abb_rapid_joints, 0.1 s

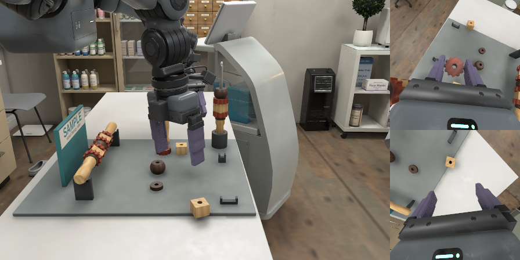R joints -32 111 17 130 -62 -1 -86, 358 -387 185, 9 0 -100, 71 -70 6, 94. L joints 66 38 -93 121 -31 -22 -105, 392 -59 157, 21 -72 -66, -96 -28 0, 47. Torso joints 478. Camera 384 -1022 476, 1 93 -36, 100 -1 0
T_ROB_R: MoveAbsJ [-32.3,111.4,16.7,129.6,-61.8,-0.8,-86.1], vmax, fine, tool0;
T_ROB_R: g_MoveTo 94.0;
T_ROB_L: MoveAbsJ [66.3,38.4,-92.5,120.7,-31.2,-21.5,-104.8], vmax, fine, tool0;
T_ROB_L: g_MoveTo 46.9;
Set_torso [478.4];

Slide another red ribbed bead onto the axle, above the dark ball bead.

T_ROB_R: MoveAbsJ [-32.1,111.4,16.7,129.7,-61.9,-0.7,-86.0], vmax, fine, tool0;
T_ROB_L: MoveAbsJ [71.7,41.1,-90.1,127.1,-36.5,-25.9,-92.0], vmax, fine, tool0;
T_ROB_L: g_MoveTo 36.9;
